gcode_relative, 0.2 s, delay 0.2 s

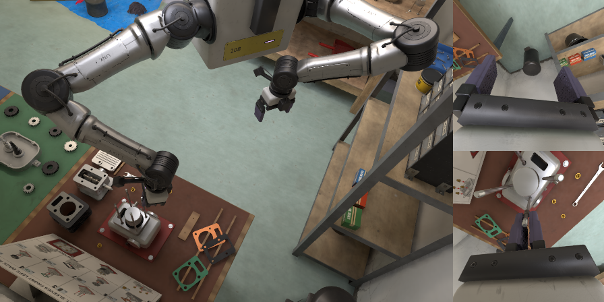R 342 -451 211, -4 -28 -96, -99 14 0, 8. L 250 12 319, 0 0 -100, 0 100 0, 94. Base. Camera 774 -526 1164, -44 33 -84, 44 89 12

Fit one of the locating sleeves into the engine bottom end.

T1 G91 G1 X0.3 Y0.1 Z-33.7 A0.0 B0.0 C0.0 S0.1
